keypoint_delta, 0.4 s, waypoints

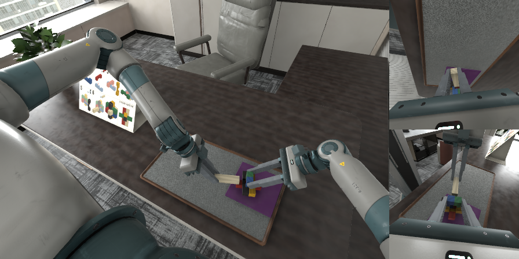R 148 656 390, -78 62 13, 16 0 99, 43. L 22 668 409, 49 87 -7, 16 0 99, 20. Base. Camera 746, -5 72 70, 100 8 0

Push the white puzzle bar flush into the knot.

R499502500502500504500500495 L508504499499499479506499520 B500500500
